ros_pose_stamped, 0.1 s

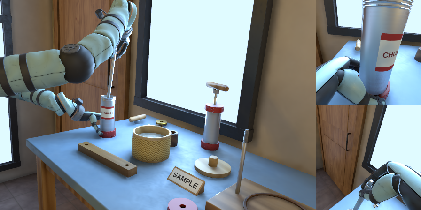R 640 -130 317, -15 49 -86, 94 34 3, 2, tips 13 31 104, 17 44 105, 3 48 105. L 626 -115 19, 26 -72 -64, -94 -34 0, 61, tips 13 -4 104, 18 -77 106, 4 -78 105. Base. Camera 58 -967 387, 68 69 -24, 72 -69 7
right_pose: {position: {x: 0.6404, y: -0.1305, z: 0.3170}, orientation: {x: -0.551, y: -0.790, z: -0.165, w: 0.211}}
right_gripper: {position: 0.0022}
right_thumb: {thumb_x: 0.0126, thumb_y: 0.0309, thumb_z: 0.1042}
right_index: {index_x: 0.0169, index_y: 0.0437, index_z: 0.1045}
right_middle: {middle_x: 0.0034, middle_y: 0.0477, middle_z: 0.1052}
left_pose: {position: {x: 0.6257, y: -0.1149, z: 0.0192}, orientation: {x: 0.742, y: -0.520, z: 0.345, w: 0.243}}
left_gripper: {position: 0.0612}
left_thumb: {thumb_x: 0.0129, thumb_y: -0.0037, thumb_z: 0.1044}
left_index: {index_x: 0.0177, index_y: -0.0770, index_z: 0.1056}
left_middle: {middle_x: 0.0037, middle_y: -0.0779, middle_z: 0.1053}
base: {forward: 0.0000, left: 0.0000, turn_left: 0.000}

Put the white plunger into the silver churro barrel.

right_pose: {position: {x: 0.6290, y: -0.1202, z: 0.2869}, orientation: {x: -0.551, y: -0.801, z: -0.159, w: 0.172}}
right_gripper: {position: 0.0000}
right_thumb: {thumb_x: 0.0131, thumb_y: 0.0474, thumb_z: 0.0979}
right_index: {index_x: 0.0166, index_y: 0.0354, index_z: 0.1007}
right_middle: {middle_x: 0.0041, middle_y: 0.0379, middle_z: 0.1004}
left_pose: {position: {x: 0.6255, y: -0.1150, z: 0.0194}, orientation: {x: 0.742, y: -0.520, z: 0.345, w: 0.243}}
left_gripper: {position: 0.0462}
left_thumb: {thumb_x: 0.0153, thumb_y: -0.0303, thumb_z: 0.1013}
left_index: {index_x: 0.0173, index_y: -0.0589, index_z: 0.1054}
left_middle: {middle_x: 0.0037, middle_y: -0.0691, middle_z: 0.1045}
base: {forward: -0.0001, left: 0.0001, turn_left: 0.000}
